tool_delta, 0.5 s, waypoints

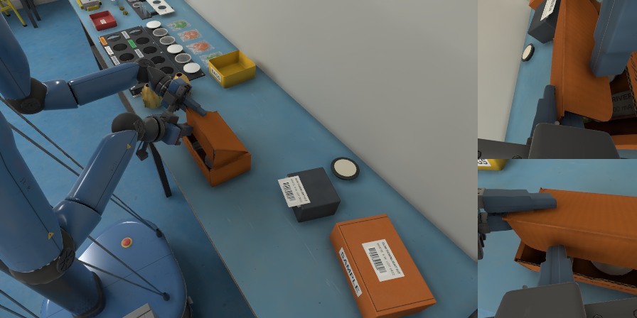R -152 664 657, 48 63 60, 78 0 -63, 0. L -116 654 714, 79 37 -49, -53 82 -22, 8. Base. Camera 1578, 0 77 64, 100 0 0

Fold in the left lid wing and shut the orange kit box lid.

R482498502499498500501 L501518501513499520492 B500500500
